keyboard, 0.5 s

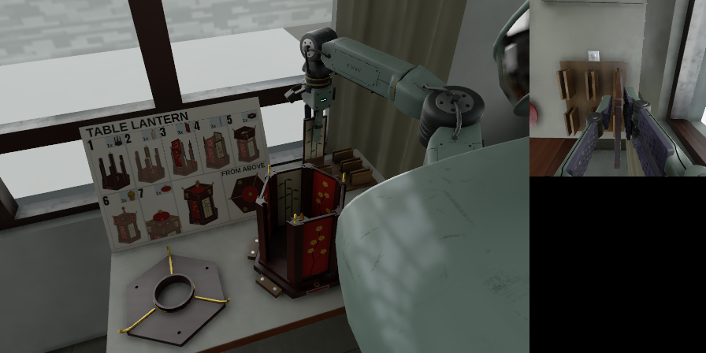R 117 526 859, 0 100 0, -30 0 95, 16. Base. Camera 653, -3 62 79, 100 4 0

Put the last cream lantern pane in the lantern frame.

> x15
